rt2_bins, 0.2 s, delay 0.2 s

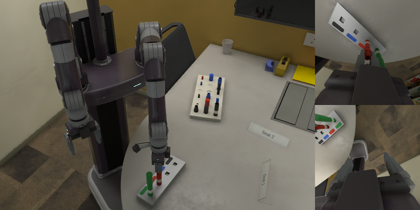R 342 -264 318, 0 0 -100, 0 -100 0, 94. L 469 -21 148, 0 0 -100, 81 -59 0, 19. Base. Camera 1148 -443 1184, -64 40 -65, 54 84 -1

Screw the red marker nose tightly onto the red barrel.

0 128 128 128 128 128 128 0 128 128 129 128 129 44 254 128 128 128
